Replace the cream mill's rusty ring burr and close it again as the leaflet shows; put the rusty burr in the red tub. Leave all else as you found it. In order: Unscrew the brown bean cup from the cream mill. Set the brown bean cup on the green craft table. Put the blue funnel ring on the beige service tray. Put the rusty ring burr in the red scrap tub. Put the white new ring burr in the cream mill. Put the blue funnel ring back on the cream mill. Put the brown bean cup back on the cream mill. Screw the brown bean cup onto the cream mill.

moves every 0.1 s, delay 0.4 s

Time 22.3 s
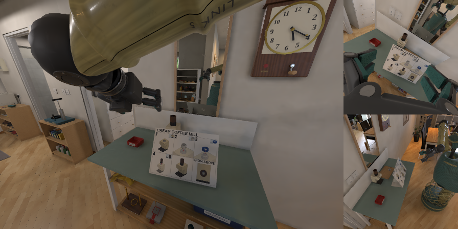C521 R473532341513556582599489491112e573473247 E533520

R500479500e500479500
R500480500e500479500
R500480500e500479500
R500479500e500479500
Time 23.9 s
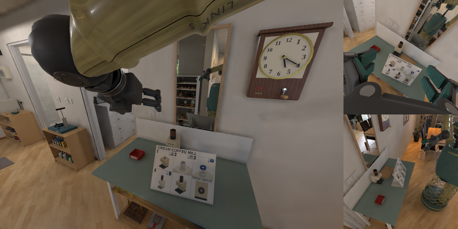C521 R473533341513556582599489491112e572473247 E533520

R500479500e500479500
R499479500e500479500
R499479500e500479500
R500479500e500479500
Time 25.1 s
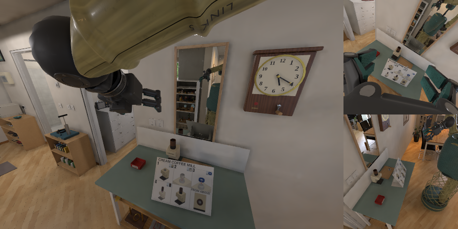C521 R473534341513556582599489491112e572472248 E533520

hold
hold
B500500502
B500500510
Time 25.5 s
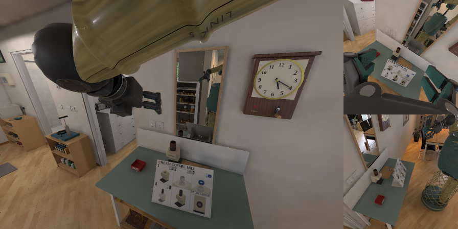C521 R473535341514556582599489491112e572473248 E533520

B500500522
R498500500 B500500535
B500500546
B500500555
B500500563
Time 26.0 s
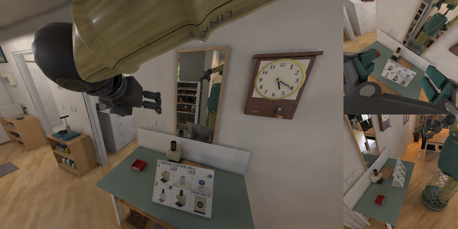C521 R473534341513556582599489491112e572473248 E533520

R499499500 B500500570
B500500574
B500500576
B500500576
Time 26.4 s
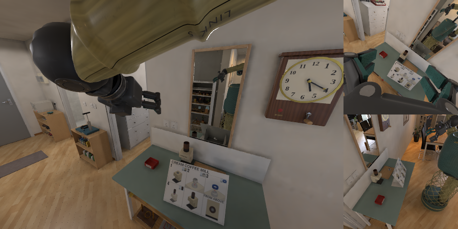C521 R472534341513556582599489491112e572473248 E533520

R500500499 B500500575
B500500571
B500500564
B500500556
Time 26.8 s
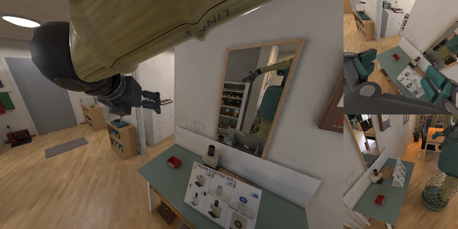C521 R472534341514556582599489491112e572473248 E533520

B500500547
B500500536
R501500500 B500500524
B500500512
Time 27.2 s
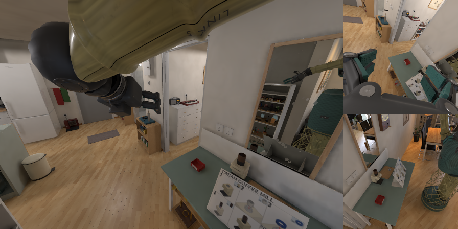C521 R472534341514556582599489491112e572473247 E533520

R502499500 B505500503
B516500500
B530500499
B542500500
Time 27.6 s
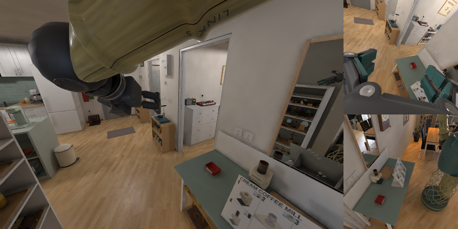C521 R472534341514556582599489491112e572473247 E533520

B551500500
B557500500
B559500500
B557500501
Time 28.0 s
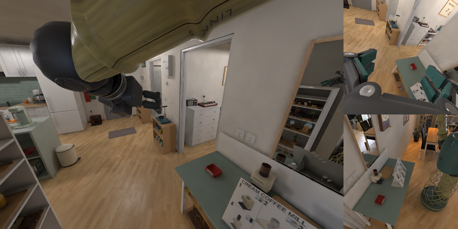C520 R473534341514555582599489491112e574473251 E533520

B551500501
B541500500
B528500500
B514500500
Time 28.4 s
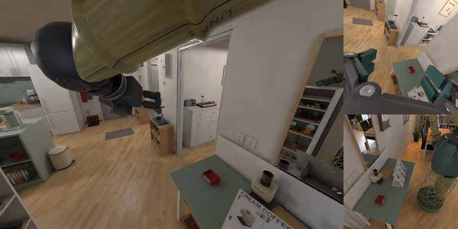C521 R473534341513556582599489491112e574473250 E533520

hold
hold
hold
hold
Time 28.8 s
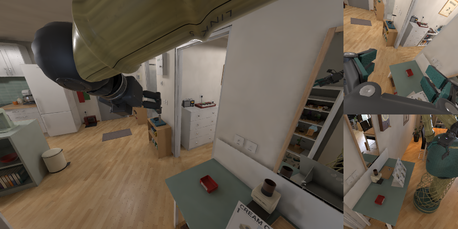C521 R473535341513556582599489491112e572473246 E533520

hold
R499500499
hold
hold
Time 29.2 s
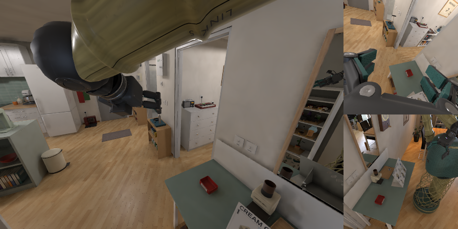C520 R473534341513556582599489491112e573473248 E533520

hold
hold
E487506
E461517
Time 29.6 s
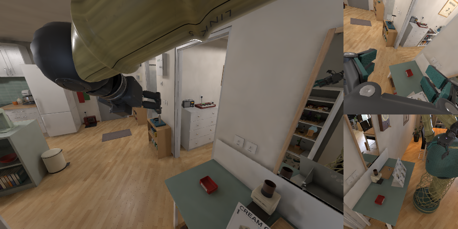C520 R473534341513556582599489491112e572473248 E533520

E427533
E395547
E373557
E365560
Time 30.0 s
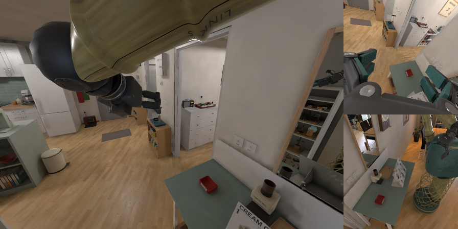C521 R471534341513556582599489492112e572473248 E532520

E372557
E393548
E426533
hold
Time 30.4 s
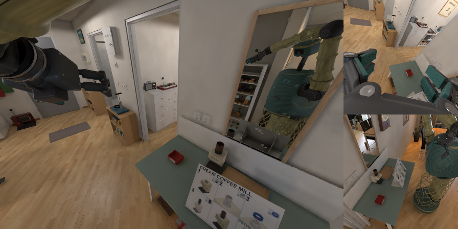C533 R423529316475556579592489537112e554468279 E506532

hold
hold
hold
hold
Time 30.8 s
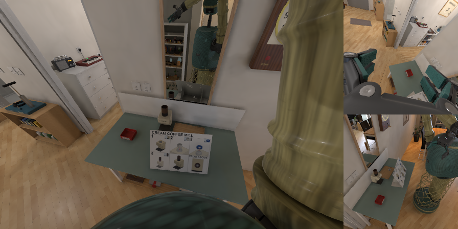C543 R392525278445556562569489572112e528463297 E482543

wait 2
R506510514496504502500e497513528
R513521530492508504500e501519542
R516528542490510505500e510517537
R519529543489511506500e516514531
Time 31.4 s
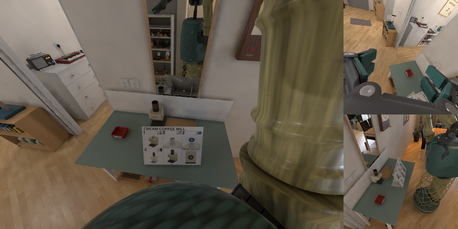C545 R389524272441556558565489576112e523463299 E479544

R520529539489511506500
R519528538490511505500
R518529541490512504500
R517530543490512505500
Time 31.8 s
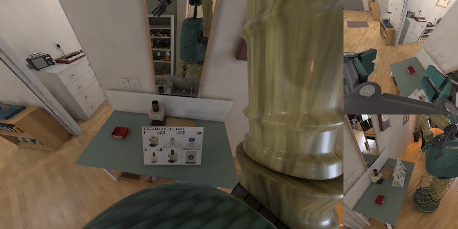C545 R395533285444559558573502568112e527470315 E479544

R518530542490512505500e520511519
R519529541490512505500e520512518
R519528539490512505500
R518529541489513505500
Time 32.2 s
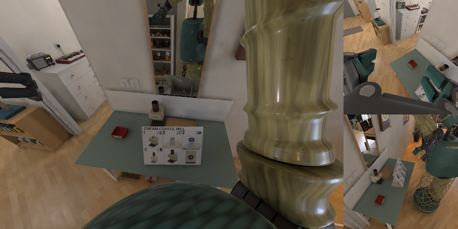C545 R402544301448563558582517555112e533475325 E479544

R518530543490513504500
R518529542490513504500
R518528539490513504500
R519528539491513504478
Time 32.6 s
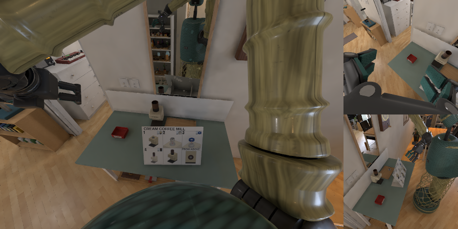C545 R410557319453568556588531536112e541482335 E479544

R519529541491513504500
R518529542490513504500
R518529541490514504500
R519529540491514504500
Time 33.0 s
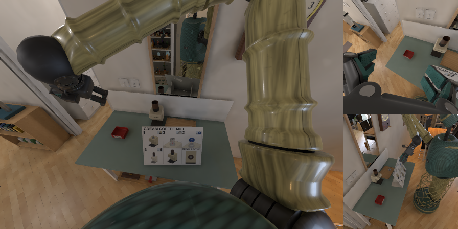C545 R418570337459574554590541512112e549491345 E479544

R518528540491514504500
R518529540491514503500e517528517
R518530541491514503500
R518529541491515503500
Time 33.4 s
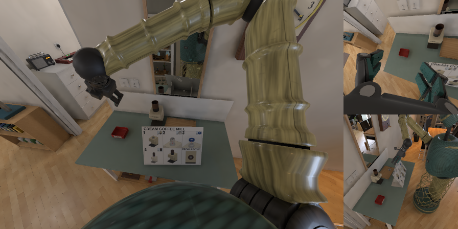C545 R426583355465579550588546488090e558502354 E479544

R519528541491515502500
R519528540491515502500
R518529540490515502500
R518529540490515501500
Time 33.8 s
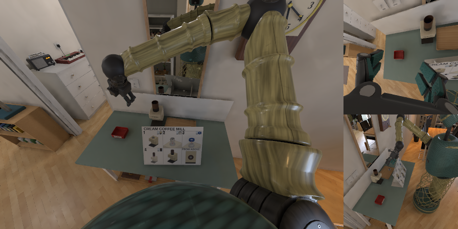C545 R434596373471584545580547463090e566514361 E479544

R518529541491516501500
R519528540491516501500
R519528540491516500500
R518528540491516500500
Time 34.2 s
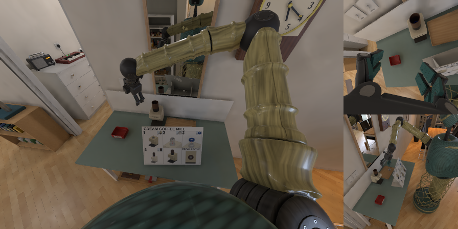C545 R442608391478590538567542439090e571525366 E479544

R518529540491516500500
R518529541492516500500e497525509
R518528540492516499500
R518528540492517499500
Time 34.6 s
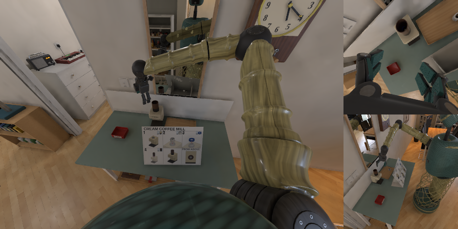C545 R450621409485595528549532419090e573534370 E479544

R513528538491518498500
R507527534489519497500
R500521524490517497500
R496514515493513497500
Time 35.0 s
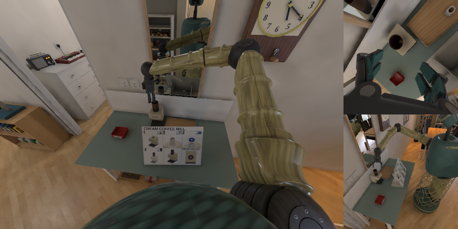C545 R458634427491598518528519406090e571544374 E479544

R497505506497507498500
R499500501
hold
hold
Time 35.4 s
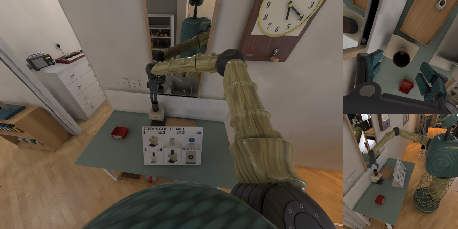C545 R462645441498600503502503400090e561554377 E479544

hold
hold
hold
R499499499
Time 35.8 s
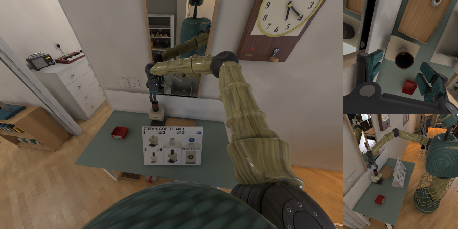C545 R461647443500600500495500400090e557556378 E479544

hold
hold
hold
R500515495500505500488
R501530492500509500500
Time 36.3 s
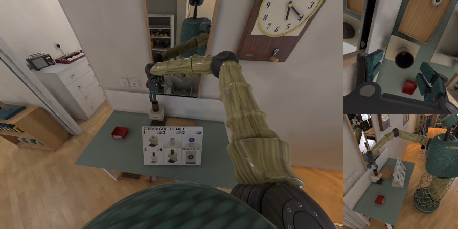C545 R461647443500600500495500400090e557556378 E479544

R501535493500508499500
R500530498500506500500
R499522499500504500500
R500514499500502500500
R500506499
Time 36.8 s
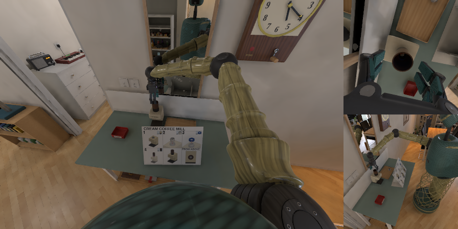C545 R461653441500600500489500401078e557558379 E479544

hold
hold
R500499500500500500467
hold
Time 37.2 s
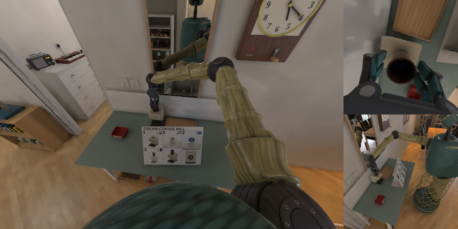C545 R461664441500600500482500402078e555562379 E479544

hold
hold
hold
hold
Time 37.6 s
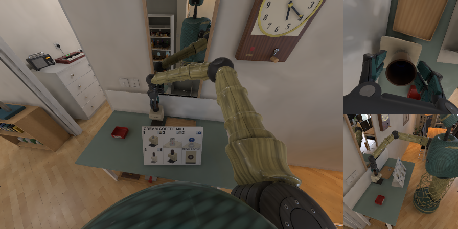C545 R461664441500600500482500402068e555563379 E479544

R500500500500478500500
R500500500500457500500
R501500500500448500500
R501500500500447500500e506511501
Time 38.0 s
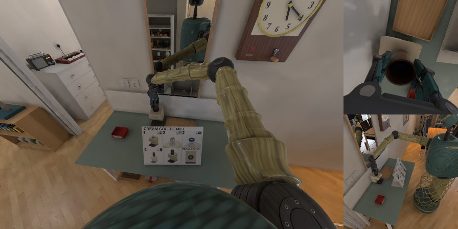C545 R461664441500600500482500402056e555563380 E479544

R501500500500447500500
R501500500500447500500
R501500500500447500500
R501500501500448500500
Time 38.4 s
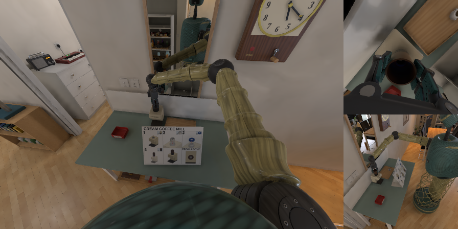C545 R461664440500600500551500414056e557566380 E479544

R501500501500448500500
R501500501500448500500
R500500501500447500500
R500500501500447500500
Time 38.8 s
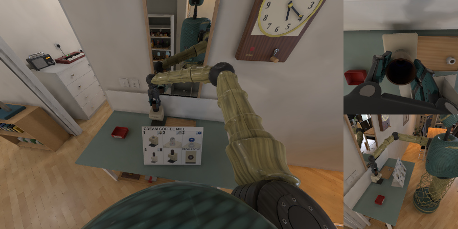C545 R461664440500600500594500466055e558568380 E479544

R500500501500449500500
R500500501500450500500
R500500501500450500500
R499500501501450500500e503507500
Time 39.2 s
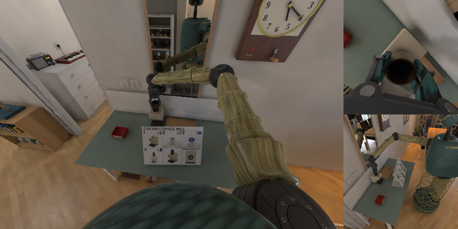C545 R461664440500600500590500543055e559570380 E479544

R499500501501450500500
R499500501500450500500
R499500501501450500500
R499500501501450500500
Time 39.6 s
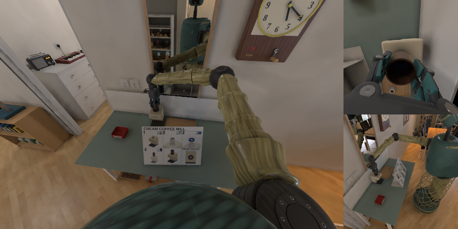C545 R461664440500600500536500593055e560572380 E479544

R498500501500450500500
R498500501501450500500
R498500500501450500500
R498500500501450500500
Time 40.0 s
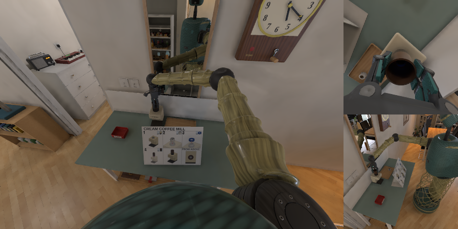C545 R461664441500600500462500593055e561575380 E479544

R498500500500450500500e501507500
R498500500500450500500
R498500500500450500500
R498500499500450500500
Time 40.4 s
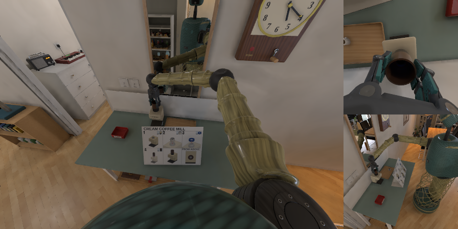C545 R461663441500600500409500542055e561576380 E479544

R499501499500454500500
R499501499500466500500
R499501499500479500510
R499501499500490500500
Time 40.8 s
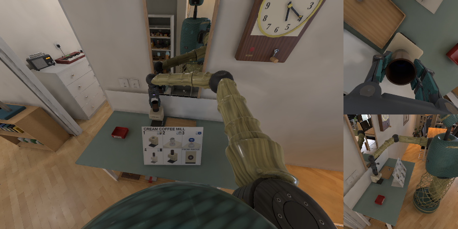C545 R461664441500600500405500468055e561578380 E479544

hold
hold
R500499500500507500500
R500499500500526500500
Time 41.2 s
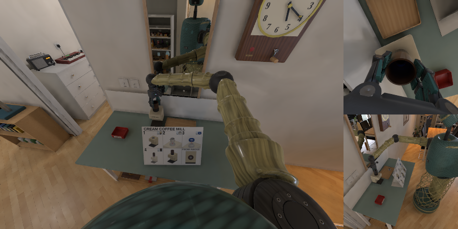C545 R461664441500600500428500430062e561579380 E479544

R500499500500544500500
R500499500500551500500e500499500
R500499500501552500500
R500500500500552500500
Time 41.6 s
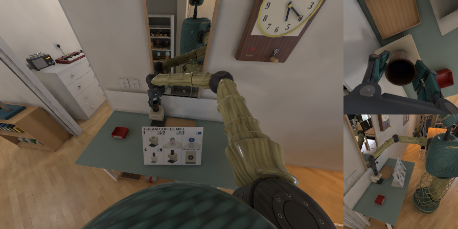C545 R461664441500600500423500437066e561579380 E479544

R499499499500552501500
R499500499500552500500
R500500499500551500500e500499500
R500500499500551500500
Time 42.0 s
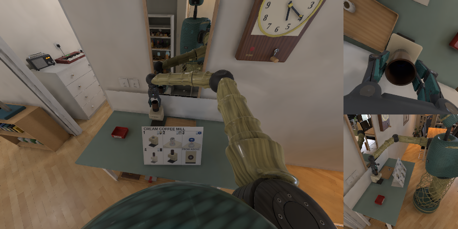C545 R461664441500600500400500508066e561577380 E479544

R500500500500552500500
R500499500500552500500
R499499499500552500500
R499499499500552500500
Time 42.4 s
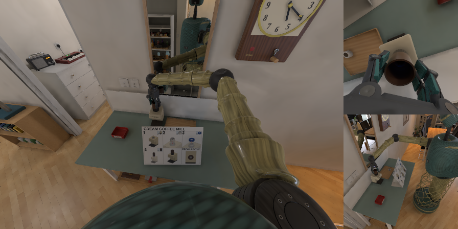C545 R461664441500600500435500576066e561576380 E479544

R500499499500551500500
R500500499500551500500e490472498
R500500500500552500500e479456497
R499496501501552500500
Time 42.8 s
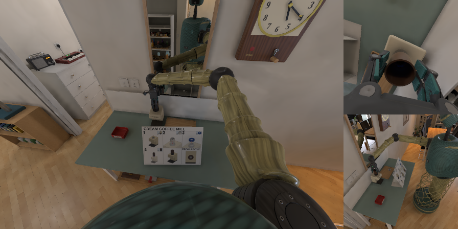C545 R461664441500600500508500600066e560574380 E479544

R499498499501551500500e490482498
R501500500500543500500
R501500501500524500500
hold
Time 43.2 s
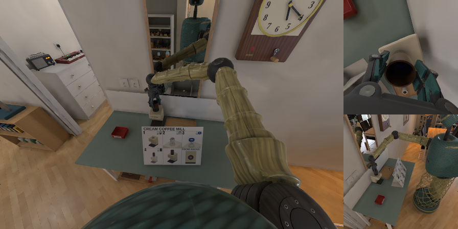C545 R461664441500600500576500565066e555563379 E479544

hold
R499499499500499500479
hold
hold
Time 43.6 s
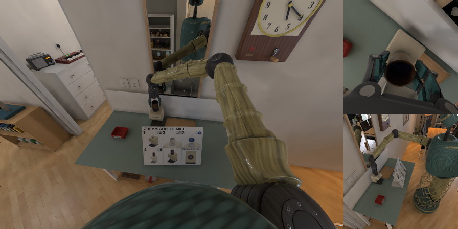C545 R461664441500600500598500520066e552557379 E479544

hold
hold
hold
hold
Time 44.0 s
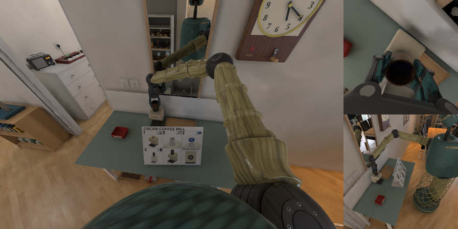C545 R461664441500600500598500520056e552558379 E479544

hold
R499500499500478500500
R499500499500456500500
R499500499500448500500
R500500499500447500500
R500500500500448500500
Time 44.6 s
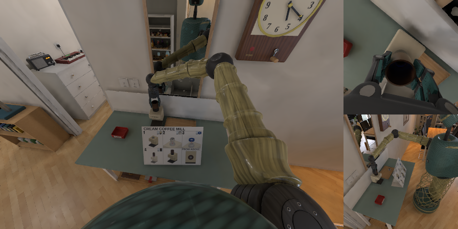C545 R461663441500600500597500524056e552558379 E479544

R500500500500448500500
R500500500500448500500
R500500500500448500500
R500500500500447500500
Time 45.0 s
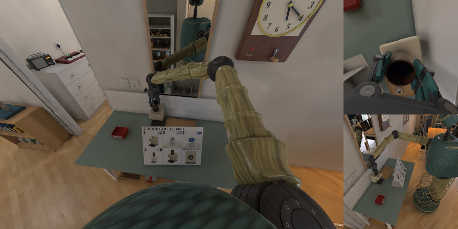C545 R461663441500600500552500586056e555561379 E479544

R500500500500447499500
R500500500500448499500
R500500501500448500500
R500500501500449500500
